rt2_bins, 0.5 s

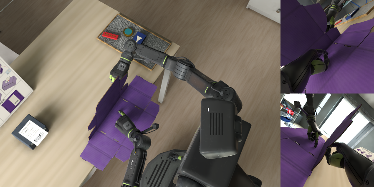R 539 -194 818, -2 51 -86, -5 86 51, 0, tips 32 78 94, 27 113 120, 5 40 64, -10 37 59, -22 38 55. L 430 -54 770, 29 -15 -94, -85 40 -33, 0, tips 32 -78 94, 30 -108 122, 5 -40 64, -10 -38 59, -22 -37 55. Base. Camera 159 422 2306, 16 -39 -91, -89 -46 4

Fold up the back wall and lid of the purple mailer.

0 101 131 120 100 125 123 255 128 128 128 130 126 128 128 128 128 128 128 128 128 128 128 128 128 128 128 128 128 255 128 128 128 127 127 128 128 128 128 128 128 128 128 128 128 128 128 128
